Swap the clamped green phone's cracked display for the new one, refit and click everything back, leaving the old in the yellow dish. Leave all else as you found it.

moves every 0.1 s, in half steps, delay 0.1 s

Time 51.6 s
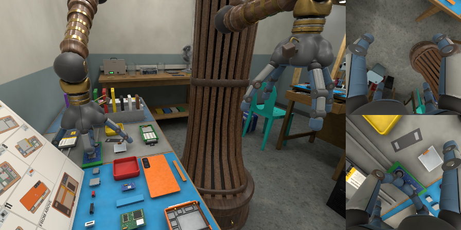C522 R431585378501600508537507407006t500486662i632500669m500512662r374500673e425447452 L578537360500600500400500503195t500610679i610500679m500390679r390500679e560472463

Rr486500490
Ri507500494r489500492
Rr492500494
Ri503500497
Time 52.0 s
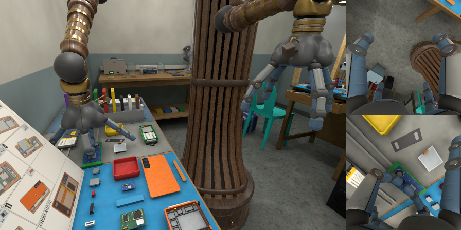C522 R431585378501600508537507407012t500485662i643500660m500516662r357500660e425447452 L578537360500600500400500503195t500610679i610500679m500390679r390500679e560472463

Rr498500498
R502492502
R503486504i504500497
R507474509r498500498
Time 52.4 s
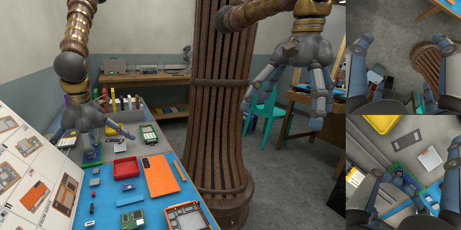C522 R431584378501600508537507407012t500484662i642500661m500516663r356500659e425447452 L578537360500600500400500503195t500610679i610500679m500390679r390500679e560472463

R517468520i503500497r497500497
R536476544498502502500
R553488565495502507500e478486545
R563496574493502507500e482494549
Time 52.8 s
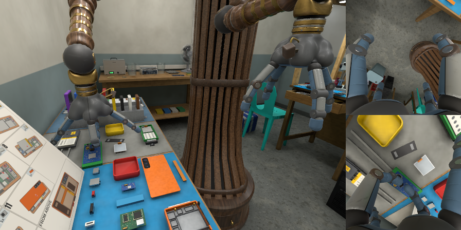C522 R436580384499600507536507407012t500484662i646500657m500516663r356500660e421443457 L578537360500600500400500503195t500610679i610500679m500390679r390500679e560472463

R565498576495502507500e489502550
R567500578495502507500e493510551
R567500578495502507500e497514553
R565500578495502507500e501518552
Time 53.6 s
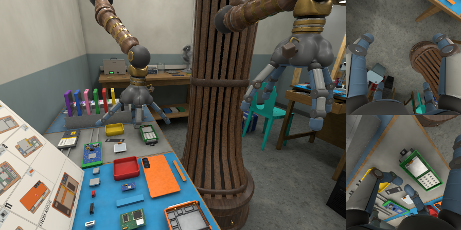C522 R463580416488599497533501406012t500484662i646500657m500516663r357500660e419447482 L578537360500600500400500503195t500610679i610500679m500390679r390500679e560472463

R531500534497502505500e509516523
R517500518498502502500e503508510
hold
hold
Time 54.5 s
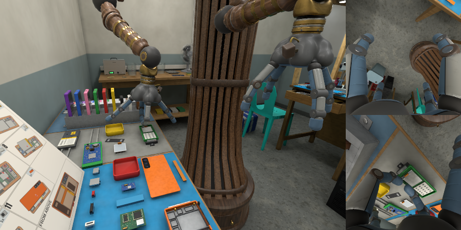C522 R468580422485599495531500405012t500484662i646500657m500516663r357500660e420451488 L578537360500600500400500503195t500610679i610500679m500390679r390500679e560472463

R501520504
R501522504
R501518504500498500500
R502510502
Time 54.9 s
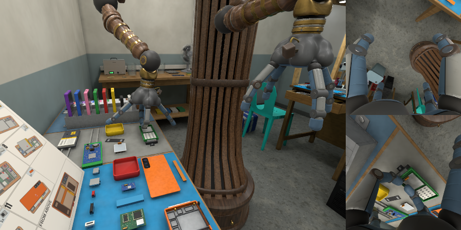C522 R468584423485599495532500405012t500484662i646500657m500516663r357500660e421452488 L578537360500600500400500503195t500610679i610500679m500390679r390500679e560472463

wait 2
Rt500499501
Rt500502501m500498500r497500498
Rt500504501m500495500
Rt500504501
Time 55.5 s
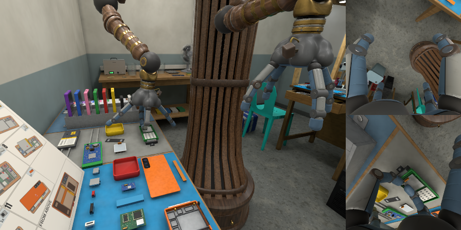C522 R468585423485599495532500405011t500485662i646500657m500516663r356500659e422453487 L578537360500600500400500503195t500610679i610500679m500390679r390500679e560472463

Rt500504500m500495500
Rt500505500m500495500
Rt500505500m500495500
Rt500500499m500499499
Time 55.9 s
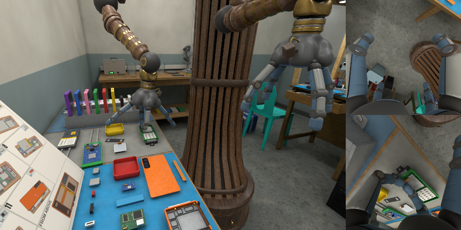C522 R468585423485599495532500405000t500491663i646500657m500510663r354500657e422453487 L578537360500600500400500503195t500610679i610500679m500390679r390500679e560472463

Rt500502498i497500503m500496497r503500502
Rt500502497i493500506m500495495r506500505
Rt500503498i493500506m500495497r507500506
Ri492500506r507500505
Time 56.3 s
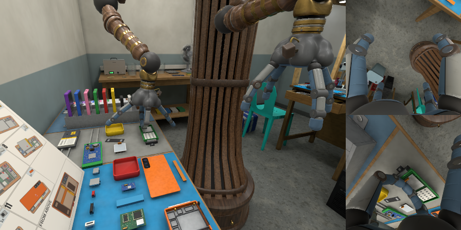C522 R468585423485599495532500405000t500492662i644500660m500508662r357500660e422453488 L578537360500600500400500503195t500610679i610500679m500390679r390500679e560472463

R502494502i492500506r508500506
R500490502i492500506m500496497r508500506
R500486502i492500505r507500505
R502484502i493500505r508500505
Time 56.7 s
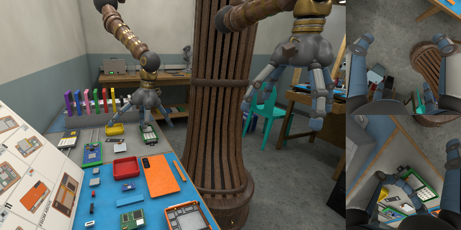C522 R468584423485599495532500405000t500492662i634500667m500507662r366500667e421453488 L578537360500600500400500503195t500610679i610500679m500390679r390500679e560472463

R504484501i494500504r508500505
R502484502i494500503r508500505
Ri498500501
Ri498500501
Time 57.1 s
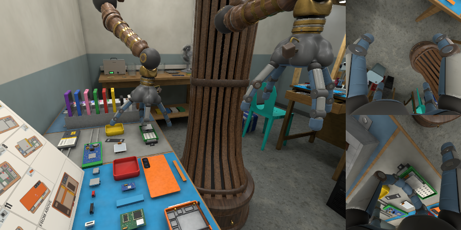C522 R468581423485599495532500405000t500492662i626500672m500507662r375500673e420451488 L578537360500600500400500503195t500610679i610500679m500390679r390500679e560472463

R502498502i497500501
hold
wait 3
R505498491
R511498478
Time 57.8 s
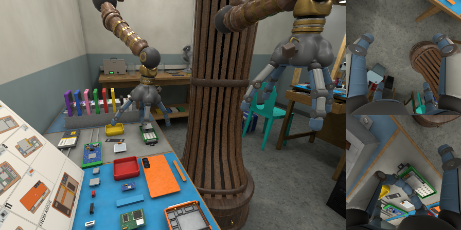C522 R468581423485599495532500405000t500492662i621500674m500507662r378500674e420451488 L578537360500600500400500503195t500610679i610500679m500390679r390500679e560472463

R517498461
R522500451
R524504450
R520510457
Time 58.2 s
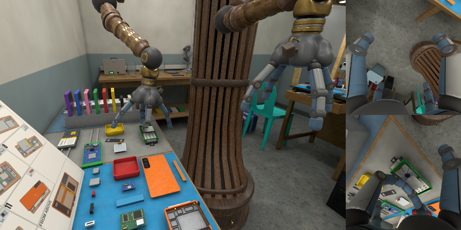C522 R471581415485599495532500405000t500492662i621500674m500507662r378500674e422454482 L578537360500600500400500503195t500610679i610500679m500390679r390500679e560472463

R513516476
R505516491
R500510500r501500500
hold
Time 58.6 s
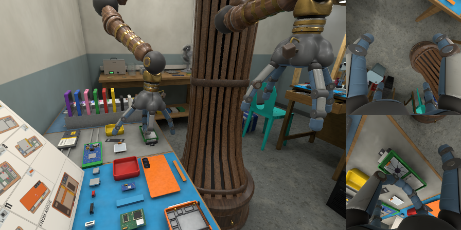C522 R473584408485599495532500405000t500492662i621500674m500507662r378500674e425457476 L578537360500600500400500503195t500610679i610500679m500390679r390500679e560472463

hold
hold
Rt500501499m500498499
Rt500501500m500499500
Rt500499500m500501500
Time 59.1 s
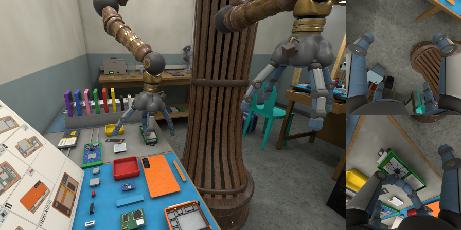C522 R473585408485599495532500405000t500492662i621500674m500507662r379500675e425458476 L578537360500600500400500503195t500610679i610500679m500390679r390500679e560472463

Rt500498500m500502500
Rt500497500m500503500
Rt500494500i511500494m500507500r489500494
Rt500494500i518500489r482500489
Ri519500487m500505501r481500488
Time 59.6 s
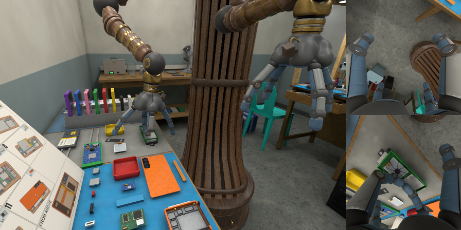C522 R473585408485599495532500405005t500488662i627500671m500512662r374500672e425458476 L578537360500600500400500503195t500610679i610500679m500390679r390500679e560472463

Rt500498501i514500490r486500490
Ri508500493r492500493
Ri505500496r496500496
Rr497500497
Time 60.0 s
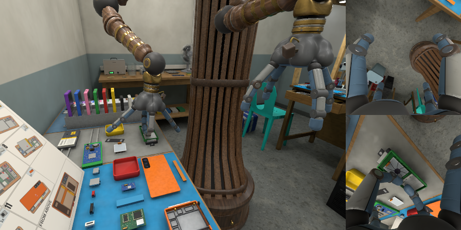C522 R473585408485599495532500405011t500484663i644500660m500515663r358500661e425458476 L578537360500600500400500503195t500610679i610500679m500390679r390500679e560472463

R502496502i504500496r497500497
R502490502i503500497r497500497
R501482508r497500497
R499472520501500496500i504500497r497500497
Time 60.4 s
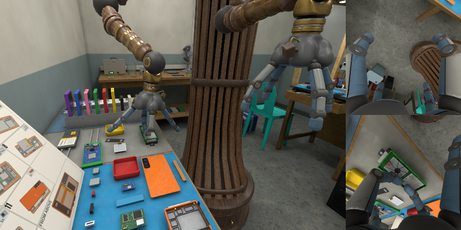C522 R473583408485599495532500405011t500484663i643500660m500515663r360500663e425457476 L578537360500600500400500503195t500610679i610500679m500390679r390500679e560472463

R496474541503500494500r494500494
R491484566503502492500i502500498
R492496572503502490500r493500494
R494500557503500490500
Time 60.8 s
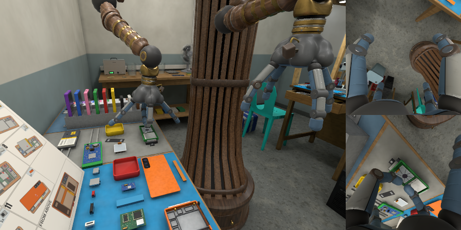C522 R472579419490599497532500405011t500484663i646500657m500515663r360500663e421452484 L578537360500600500400500503195t500610679i610500679m500390679r390500679e560472463

R499500534503500492500r497500497
R500498512r497500497
Rr497500497
hold
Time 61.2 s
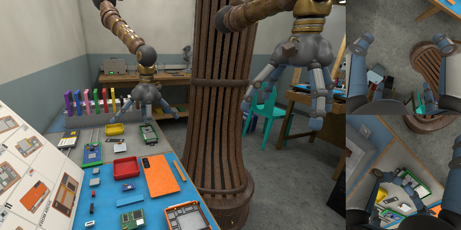C522 R471580425495600498532500405011t500484663i646500657m500515663r358500662e419449490 L578537360500600500400500502195t500610679i610500679m500390679r390500679e560472462

hold
R501498504r495500496
hold
Rr497500497
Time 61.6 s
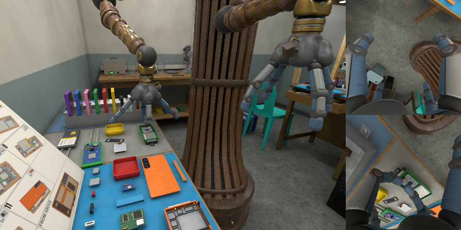C522 R471580425495600498531500405011t500484663i646500657m500515663r355500659e419449490 L578537360500600500400500503195t500610679i610500679m500390679r390500679e560472463

hold
hold
hold
R502510502r501500500
R502520502500498500500
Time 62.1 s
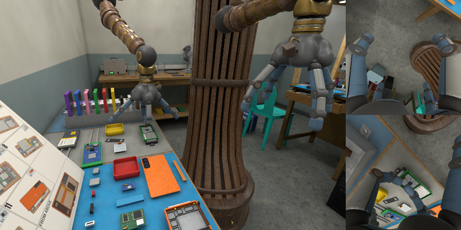C522 R471580425495600498531500405011t500484663i646500657m500515663r354500657e419449490 L578537360500600500400500503195t500610679i610500679m500390679r390500679e560472462

R504522501
R502520502r499500500
Rr500500501
R502502502r500500501
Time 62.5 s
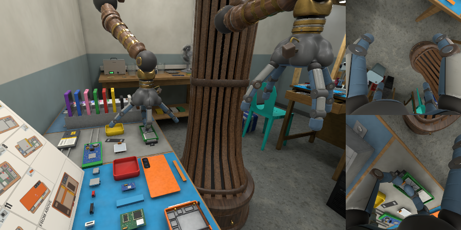C522 R471585425495600498532500405011t500485663i646500657m500515663r353500657e421451489 L578537360500600500400500503195t500610679i610500679m500390679r390500679e560472463

hold
hold
Rt500502500m500497500
Rt500505500m500495500
Rm500495500
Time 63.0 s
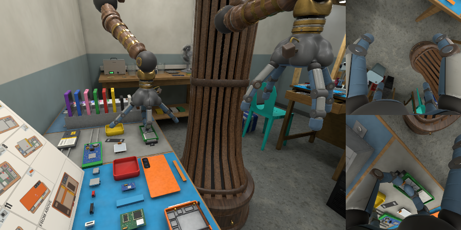C522 R471585425495600498532500405010t500485662i646500657m500515663r355500659e421452489 L578537360500600500400500503195t500610679i610500679m500390679r390500679e560472463

Rt500504501m500495500
Rt500504501m500495500
Rt500504501m500495500
Rt500500499i499500501m500497497
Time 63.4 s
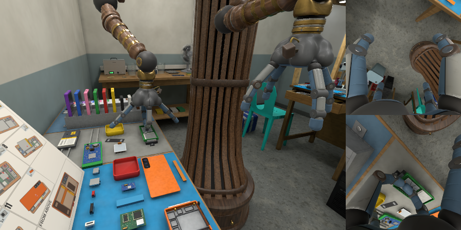C522 R471585425495600498532500405000t500491663i646500657m500509664r355500659e421452489 L578537360500600500400500503195t500610679i610500679m500390679r390500679e560472462

Rt500501497i493500506m500496495r503500503
Rr506500505
Rt500504499i492500506m500495498r507500506
Rt500504499i492500506r506500505
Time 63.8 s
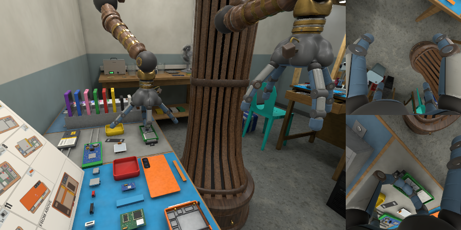C522 R471585425495600498532500405000t500491662i641500662m500508662r358500661e421452489 L578537360500600500400500503195t500610679i610500679m500390679r390500679e560472462

R502494502i492500506r505500504
R502492502i492500505m500495497
R500488502
R500482502i496500502
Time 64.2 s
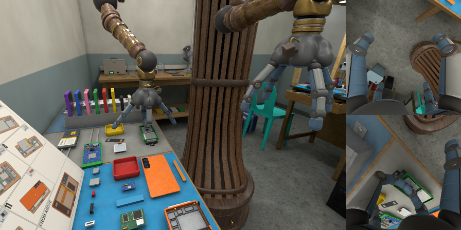C522 R471584425495600498532500405000t500492663i632500668m500508664r364500666e421451489 L578537360500600500400500503195t500610679i610500679m500390679r390500679e560472463

R498470502502500502500i497500502
R488462502504498501500
R458470500508494501500
R427484500512492502500
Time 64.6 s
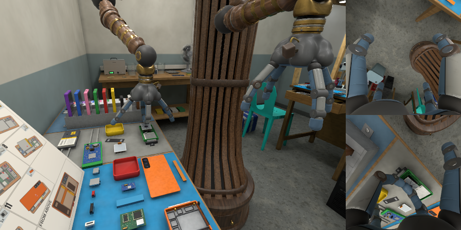C522 R470578425495600500533502406000t500492663i627500671m500508664r365500667e418447489 L578537360500600500400500503195t500610679i610500679m500390679r390500679e560472462

R413494500514492502500
R409496500514492502500
R413496500514492502500
R421496499512492502500
